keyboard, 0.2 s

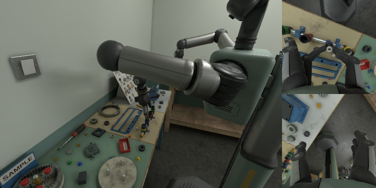R 309 378 1098, 1 100 1, 92 -1 38, 126, tips 0 -75 145, 23 74 147, 0 74 147, -23 74 147. L 50 463 696, 21 98 -5, -7 -4 -100, 15, tips 0 19 145, 23 -94 137, 0 -14 147, -23 -95 135. Base. Camera 553, 1 42 91, 100 -3 0

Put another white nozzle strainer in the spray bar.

L> f1 x15
